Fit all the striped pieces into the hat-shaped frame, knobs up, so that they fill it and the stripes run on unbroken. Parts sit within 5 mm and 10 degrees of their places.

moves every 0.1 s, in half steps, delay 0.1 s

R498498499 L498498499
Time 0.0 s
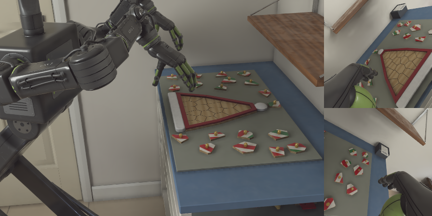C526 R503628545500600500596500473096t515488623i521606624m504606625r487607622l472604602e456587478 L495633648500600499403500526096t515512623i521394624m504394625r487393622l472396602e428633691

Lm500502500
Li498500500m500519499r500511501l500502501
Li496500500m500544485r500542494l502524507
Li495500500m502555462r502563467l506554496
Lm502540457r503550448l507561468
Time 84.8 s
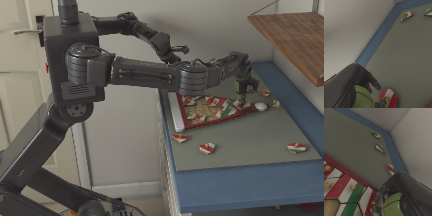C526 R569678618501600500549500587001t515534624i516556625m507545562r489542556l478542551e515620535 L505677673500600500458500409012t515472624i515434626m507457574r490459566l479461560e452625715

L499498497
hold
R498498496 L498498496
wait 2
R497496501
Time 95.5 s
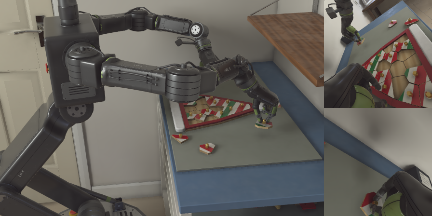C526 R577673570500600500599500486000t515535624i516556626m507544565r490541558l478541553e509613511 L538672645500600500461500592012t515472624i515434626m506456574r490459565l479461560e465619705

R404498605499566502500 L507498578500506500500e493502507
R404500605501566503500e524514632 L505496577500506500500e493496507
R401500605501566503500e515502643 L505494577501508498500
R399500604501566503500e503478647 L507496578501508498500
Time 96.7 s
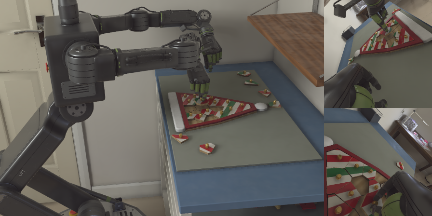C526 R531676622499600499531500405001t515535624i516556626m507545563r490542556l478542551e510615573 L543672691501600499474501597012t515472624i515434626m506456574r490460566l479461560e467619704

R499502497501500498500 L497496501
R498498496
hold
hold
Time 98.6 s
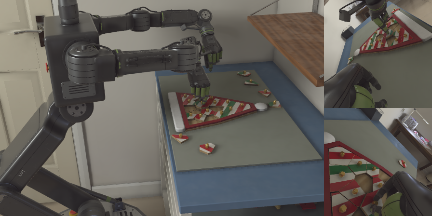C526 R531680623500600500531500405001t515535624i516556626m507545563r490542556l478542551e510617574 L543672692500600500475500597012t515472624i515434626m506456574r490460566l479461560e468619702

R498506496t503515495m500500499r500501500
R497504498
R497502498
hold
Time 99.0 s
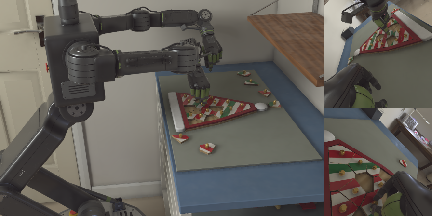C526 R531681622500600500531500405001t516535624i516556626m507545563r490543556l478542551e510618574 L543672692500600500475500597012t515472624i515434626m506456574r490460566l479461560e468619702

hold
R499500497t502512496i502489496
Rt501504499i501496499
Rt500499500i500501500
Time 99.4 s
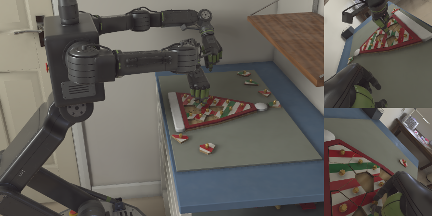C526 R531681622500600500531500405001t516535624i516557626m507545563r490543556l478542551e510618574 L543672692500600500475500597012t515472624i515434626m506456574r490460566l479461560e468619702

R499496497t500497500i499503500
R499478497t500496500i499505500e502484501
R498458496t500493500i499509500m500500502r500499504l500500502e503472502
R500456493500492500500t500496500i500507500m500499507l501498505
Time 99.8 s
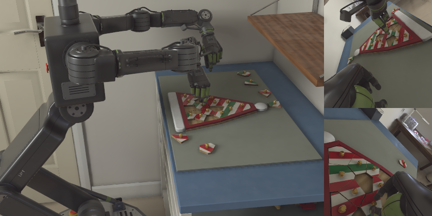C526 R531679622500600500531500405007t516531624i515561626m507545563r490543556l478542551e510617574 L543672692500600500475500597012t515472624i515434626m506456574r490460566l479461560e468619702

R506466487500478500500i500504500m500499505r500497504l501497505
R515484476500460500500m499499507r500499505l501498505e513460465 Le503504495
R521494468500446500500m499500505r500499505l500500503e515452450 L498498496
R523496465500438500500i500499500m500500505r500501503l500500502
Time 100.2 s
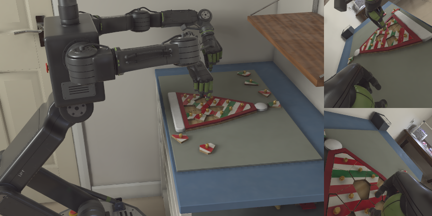C526 R533673619500600500550500413013t515527624i515566626m506543570r490540563l479539557e512610569 L543672692500600500475500597012t515472624i515434626m506456574r490460566l479461560e468619702

R521498468500440500500r500500502l500500502
R516498475500454500500
R509498482500470500500
R503498492500484500500r500500501
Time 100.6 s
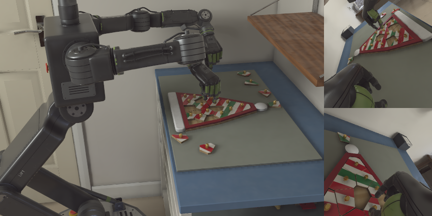C526 R538673613500600500579500439012t515527624i515566626m507544574r490540565l478539559e515604557 L543672692500600500475500597012t515472624i515434626m506456574r490460566l479461560e468619702

R499498497
hold
hold
B500500499
B500500492
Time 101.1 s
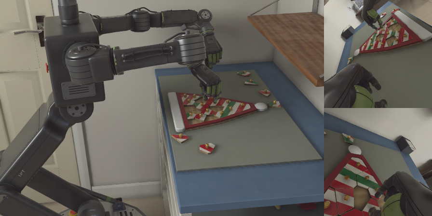C526 R538673613500600499582500442012t515527624i516566626m507544574r490540566l478539560e515604555 L543672692500600500475500597012t515472624i515434626m506456574r490460566l479461560e468619702

B500500480
R499498497 B499500465
B499499451
B499499441
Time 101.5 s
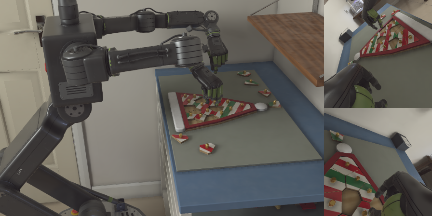C526 R539673604500600499577500436012t515527624i516566626m507544574r490540566l478539560e513604549 L550672682500600500482500598012t515472624i515434626m506456574r490460566l479461560e473619699

B499499432
B499499428
B499499426
B499499428
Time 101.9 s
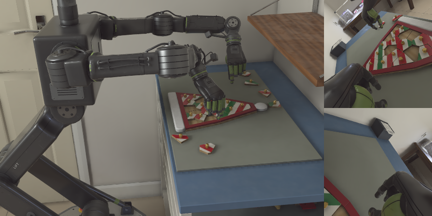C526 R538673577500600499563500422012t515527624i516566626m507544574r490540566l478539560e501604530 L565672652500600500502500600012t515472624i515434626m506456574r490460566l479461560e492619685

B498499432
B499499441
B499499451
B499500464
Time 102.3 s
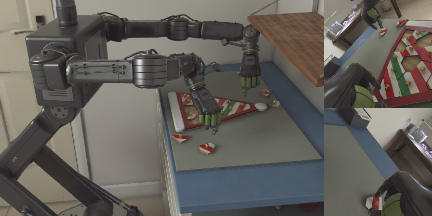C526 R531673553500600500546500411012t515527624i516566626m507544574r490540566l478539560e486604513 L572672621500600500522500598012t515472624i515434626m506456574r490460566l479461560e508619667

B499500479
hold
hold
L500498512500494500500 B500500500
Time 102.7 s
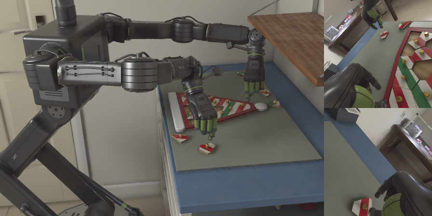C526 R529673547500600500542500409012t515527624i516566626m507544574r490540566l478539560e480604507 L573672612500600500527500596012t515472624i515434626m506456574r490460566l479461560e513619659

L503498528500484500500
L508498558500470500500
L515498584500456500500
L521498608500444500500
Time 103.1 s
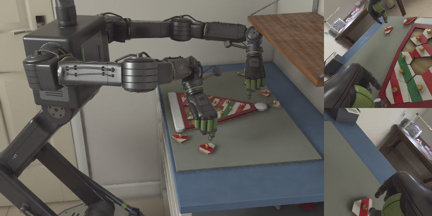C526 R529673546500600500541500409012t515527624i516566626m507544574r490540566l478539560e480604508 L575672621500600500511500599012t515472624i515434626m506456574r490460566l479461560e511620666

L523500619500438500500e463496583
L525500623500434500500e464492574
L525498623500434500500e464496563
L524498625501434498500e467498555
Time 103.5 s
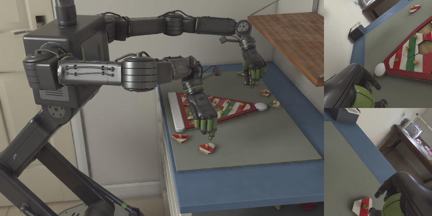C526 R529673547500600499541500409012t515527624i516566626m507544574r490540566l478539560e480604507 L581673647499600500465500594012t515472624i515434626m506456574r490460566l479461560e504619684

L523498622501436498500e469496544
L521500611500442500500e479492529
L519500596502450501500
L513504565503464499500
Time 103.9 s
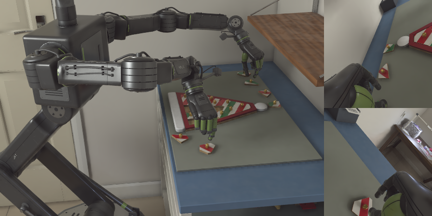C526 R529673547500600499541500409012t515527624i516566626m507544574r490540566l478539560e480604507 L587673672499600499427500569012t515472624i515434626m506456574r490460566l479461560e497618694

L506510539501478498500
L501514517501490498500
L500514504
L497508498
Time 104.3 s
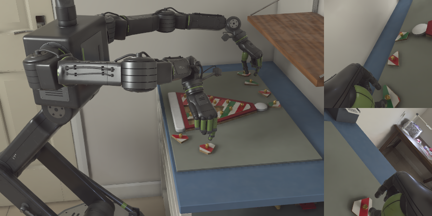C526 R529673546500600500541500409012t515527624i516566626m507544574r490540566l478539560e480604507 L589676680500600500418500557012t515472624i515434626m506456574r490460566l479461560e495618696

L497502498500500500500
L497496498
hold
hold
hold
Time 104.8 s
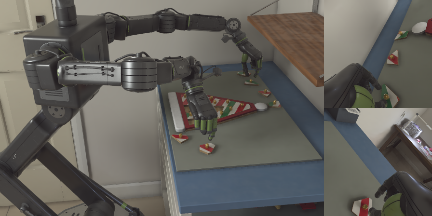C526 R529673546500600500541500409012t515527624i516566626m507544574r490540566l478539560e480604507 L588677680500600500418500557012t515472624i515434626m506456574r490460566l479461560e495619696

L499504497
L499512497
L498518499
L497520501
L497518498
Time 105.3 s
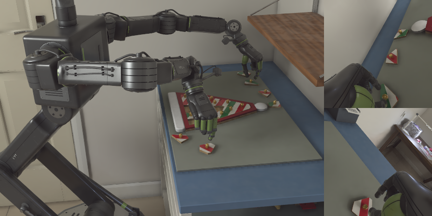C526 R529673546500600500541500409012t515527624i516566626m507544574r490540566l478539560e480604507 L589680680500600500418500557012t515472624i515434626m506456574r490460566l479461560e496620695

L497514498
hold
hold
L497496498
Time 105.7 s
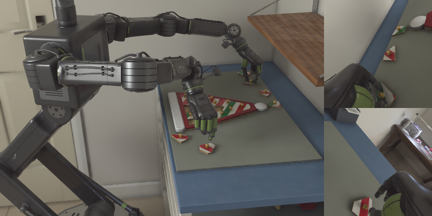C526 R529673546500600500541500409012t515527624i516566626m507544574r490540566l478539560e480604507 L589684680500600500418500557012t515472624i515434626m506456574r490460566l479461560e496622694

hold
Lt500495500i500506500
hold
Lt500495500i500506500
Lt500496500i501506500
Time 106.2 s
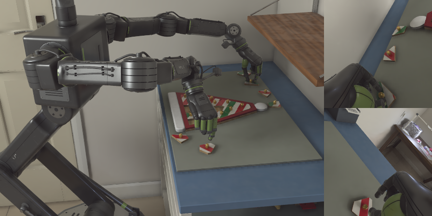C526 R529673546500600500541500409012t515527624i516566626m507544574r490540566l478539560e480604507 L589684680500600500418500557005t515468624i515439626m506456574r490460566l479461560e496622694

Lt500496500i501506500
Lt500499500i500502500
Lt500495498i501507497l500500499
Lt501489496i502512495m500500497r500500497l501500497
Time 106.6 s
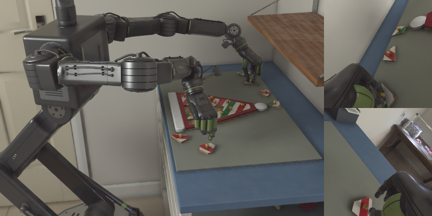C526 R529673546500600500541500409012t515527624i516566626m507544574r490540566l478539560e480604507 L589683680500600500418500557002t515467625i516442626m506456574r490460566l479461560e496622694

Lt502485495i503515494
Li502513495m500500497r500500497l501499497
Lm500500497r500500497l501500497
Li502514495m500500497l500500498
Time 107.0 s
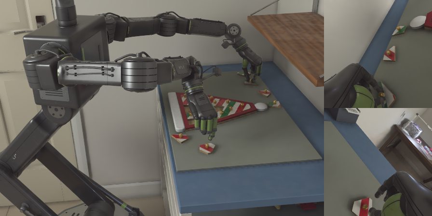C526 R529673546500600500541500409012t515527624i516566626m507544574r490540566l478539560e480604507 L589684680500600500418500557001t515466624i516444625m506456571r490460562l479461556e496622694

R497498501 Lm500500497r500500497l500500498
hold
L498492499m500500497r500499497l500499498
L498468499
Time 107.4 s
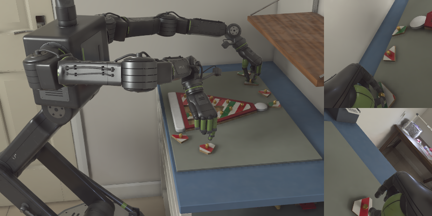C526 R529673547500600500541500409012t515527624i516566626m507544574r490540566l478539560e480604507 L589684680500600500418500557001t515466624i516444625m506456568r491460559l479461554e496622694

L496442495
R497498501 L489444491500492500500i502513495m500500497r499499498l500499499
L478462486502484501500
L464482474502468501500
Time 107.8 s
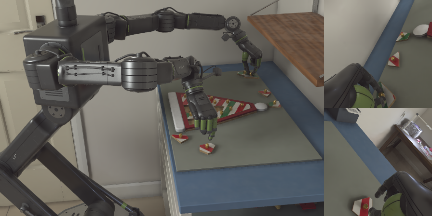C526 R529673547500600500541500409012t515527624i516566626m507544574r490540566l478539560e480604508 L588674679500600500416500554001t515466624i516444625m506456564r490458557l479459552e495618697

L451492461500456500500
L444496454498450499500m500499499r500498499l500499499e458476539
R498498499 L444498454497450501500
R498498499 L442498453499450502500
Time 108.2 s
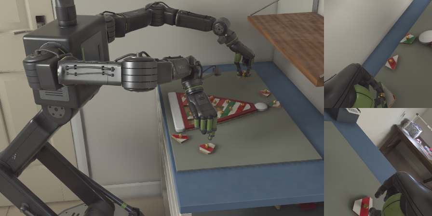C526 R529673547500600500541500409012t515527624i516566626m507544574r490540566l478539560e480604508 L578673671500600501403500525001t515466624i516444625m506455563r490457556l478458551e485613706

L437500450501442503500
R497498501500498500500 L431498444500434500500
L426496441500428500500
L424496437500426500500
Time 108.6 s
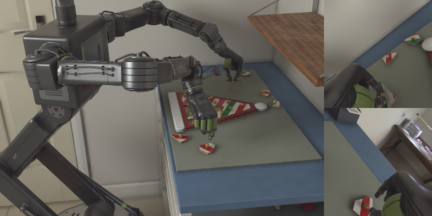C526 R529673547499600499542500409012t515527624i516566626m507544574r490540566l478539560e480604508 L564673661500600500402500482001t515466624i516444625m506455563r490457556l478458551e482612708

R498498499 L422498436501426503500
R500498500 L423498438501428503500
L421498437501428503500
R497498501 L421498437501428503500e562512430
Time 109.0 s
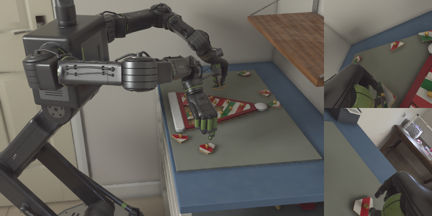C526 R529673547500600499542500409012t515527624i516566626m507544574r490540566l478539560e480604508 L548673648501600499425500434001t515466624i516444625m506455563r490457556l478458551e491614701

L428498442501434503500e556500431
L438498448501442503500e549492432
R497502501 L453504462502458504500e535484449
R497510501 L469512475501472503500e523484465
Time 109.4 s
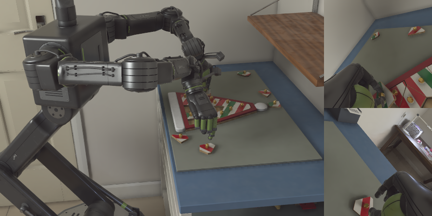C526 R529673548500600499542500409012t515527624i516566626m507544574r490540566l478539560e480604508 L534673637501600499461500408001t515466624i516444625m506455563r490457556l478458551e502615688

R498516499 L484520487e513490475
R498516499 L493524496e508488488
R497512498 L498516499
hold
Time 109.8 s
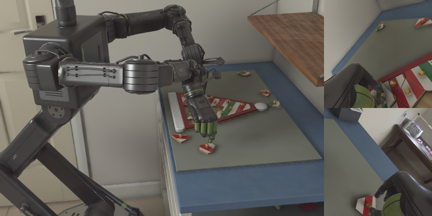C526 R529676548500600499542500409012t515527624i516566626m507544574r490540566l478539560e480606509 L532677635500600500468500405001t515466624i516444625m506455563r490457556l478458551e505612682

R498496499 L497496498
L497498498500498500500
hold
hold
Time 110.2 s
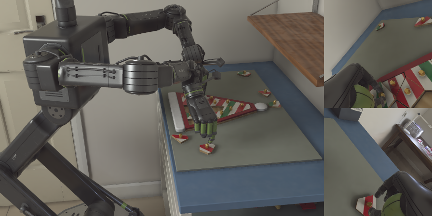C526 R529677548500600499542500409012t515527624i516566626m507544574r490540566l478539560e480606509 L532678635500600499469500405001t515466624i516444625m506455563r490457556l478458551e505611682

hold
R498502499 L494498501500502500500
R499506497 L491500503500504500500e500492504
R499510497 L491502503500504500500e499484497
R498510499 L496502500e501488498
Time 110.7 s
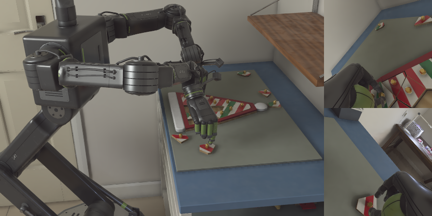C526 R529678548500600499542500409012t515527624i516566626m507544574r490540566l478539560e480607509 L531679636500600499468499405001t515466624i516444625m506455563r490457556l478458551e505611683

R498510499 L498504499e503496492
R498508499 L498504499
R498506499 L498502499
R498506499 L498504499
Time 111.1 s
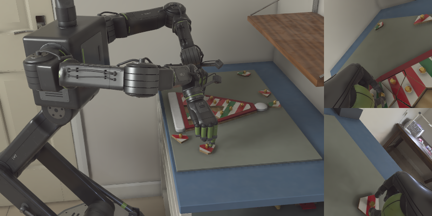C526 R529680548499600499542500409012t515527624i516566626m507544574r490540566l478539560e481608509 L531680636500600499467499406001t515466624i516444625m506455563r490457556l478458551e505609682

R498508499 L498504499
R497508498 L498504499500498500500
R498494499 L498496499
R498490499
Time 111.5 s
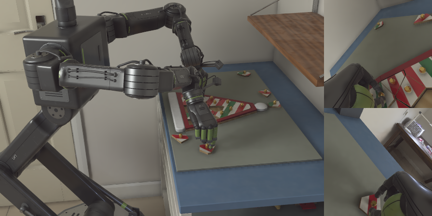C526 R529682547500600499542500409012t515527624i516566626m507544574r490540566l478539560e481610509 L531680636500600499468499405001t515465624i516443626m506455563r490457556l478458551e505610682

hold
hold
hold
hold
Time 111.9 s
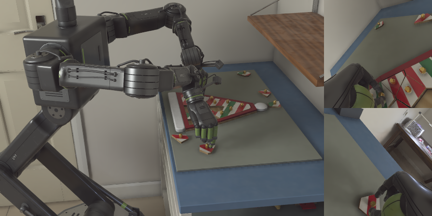C526 R529681548500600499542500409012t515527624i516566626m507544574r490540566l478539560e481609509 L531680636500600499468499405001t515465624i516443626m506455563r490457556l478458551e505610682

R496506500 L498488499e501490498
R496514500 L497480501e500484500
L498488499
hold
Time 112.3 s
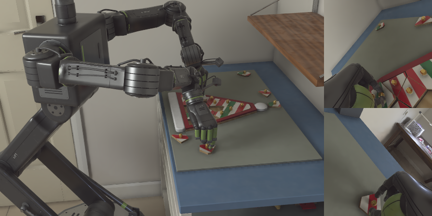C526 R529683548499600499542500409012t515527624i516566626m507544574r490540566l478539560e481609510 L531678636500600499468499405001t515465624i516443626m506455563r490457556l478458551e505608682

L497502498
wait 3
L498498499
L498500499500504500500
L497502498
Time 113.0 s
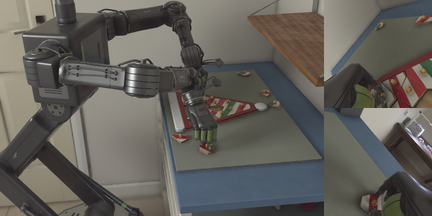C526 R529683548500600499542500409012t515527624i516566626m507544574r490540566l478539560e481609510 L531679636500600499468499405001t515465624i516443626m506455563r490457556l478458551e505608682

L497504498
L498504499
L498504499
L498502499
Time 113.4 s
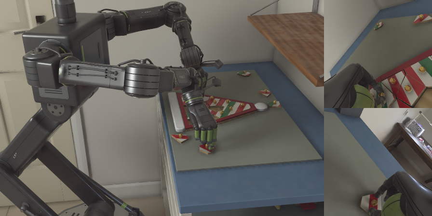C526 R529683548500600499542500409012t515527624i516566626m507544574r490540566l478539560e481609510 L530680636500600499466499406001t515465624i516443626m506455563r490457556l478458551e505608682

L498502499
L498498499
hold
hold
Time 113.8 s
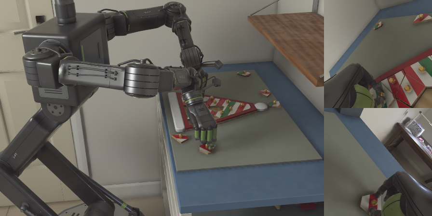C526 R529683548500600499542500409012t515527624i516566626m507544574r490540566l478539560e481609510 L531680636500600499466499406001t515465624i516443626m506455563r490457556l478458551e505609682

hold
hold
hold
L497498501501498498500
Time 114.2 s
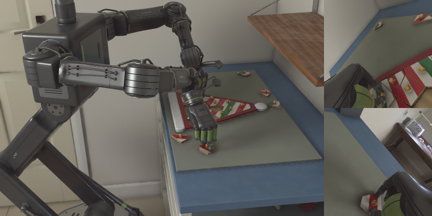C526 R529683548500600499542500409012t515527624i516566626m507544574r490540566l478539560e481609510 L531680636500600499466499406001t515465624i516443626m506455563r490457556l478458551e505609682

L501498503
L501498503
L496498502
L494498501
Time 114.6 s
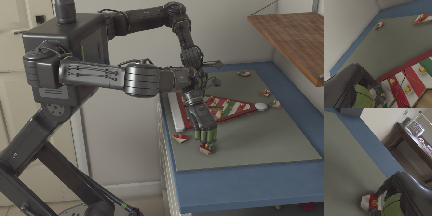C526 R529683548500600499542500409012t515527624i516566626m507544574r490540566l478539560e481609510 L531680636500600499467499406001t515465624i516443626m506455563r490457556l478458551e505609682

L494498498
L495498497
L496498495
L499498494
